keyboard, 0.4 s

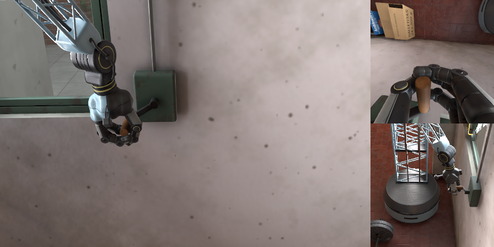R -190 548 1067, 14 96 24, -99 14 3, 0, tips 0 -11 173, 30 -24 140, 0 7 169, -30 -12 155. Camera 1582, -1 43 90, 100 3 0

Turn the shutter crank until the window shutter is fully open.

> d83 r81 s3 thumb 0 0 -1 index 0 0 -1 ring 0 1 1
